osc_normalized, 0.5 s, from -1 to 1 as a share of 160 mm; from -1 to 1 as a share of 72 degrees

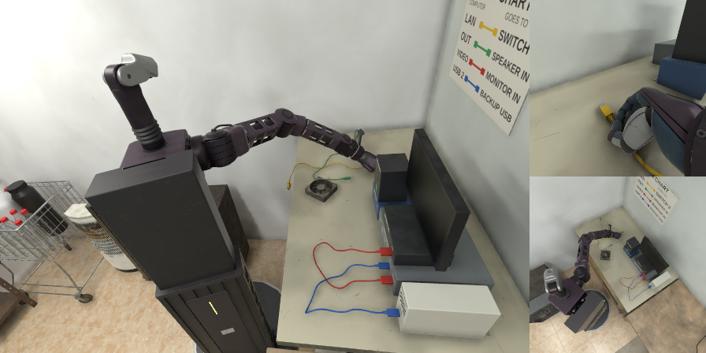R 171 -765 885, 16 -67 -72, -97 -24 0, 0, tips 15 33 87, 16 45 88, 5 37 61, -8 34 54, -17 32 49. Base. Camera -642 -239 1632, 79 -4 -62, -19 -97 -18

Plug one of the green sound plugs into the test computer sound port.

[-0.115, -0.140, -0.006, 0.000, 0.000, 0.000, 0.92, -0.007, -0.027, 0.019, -0.010, 0.040, 0.021, 0.000, 0.000, 0.000, 0.001, -0.001, 0.006, 0.000, -0.002, 0.006, 0.000, 0.000, 0.000]
